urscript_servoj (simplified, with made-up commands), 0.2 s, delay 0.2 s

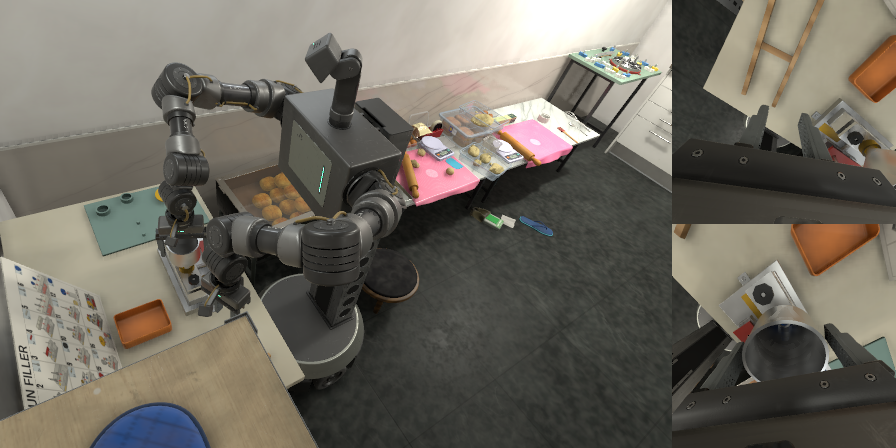R joints 112 -4 -116 90 -63 22 113, 509 4 180, 0 0 -100, 94 -33 0, 103. L joints 122 31 -127 115 -62 17 -166, 487 253 202, 0 0 -100, 43 -90 0, 41. Torso joints 735. Base. Camera 684 779 1118, -48 -52 -71, -83 53 17
right: servoj([1.9492, -0.0620, -2.0196, 1.5666, -1.0993, 0.3765, 1.9716])
right: rq_move(17)
left: servoj([2.1273, 0.5483, -2.2222, 2.0019, -1.0739, 0.2908, -2.8987])
left: rq_move(161)
set_torso([0.735])
set_base([0.000, 0.000, 0.0000])

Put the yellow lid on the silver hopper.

right: servoj([2.0586, -0.0520, -1.9796, 1.5574, -1.1417, 0.4898, 1.9538])
left: servoj([2.1302, 0.5495, -2.2215, 2.0040, -1.0749, 0.2922, -2.8979])
set_torso([0.734])
set_base([0.000, 0.000, 0.0001])
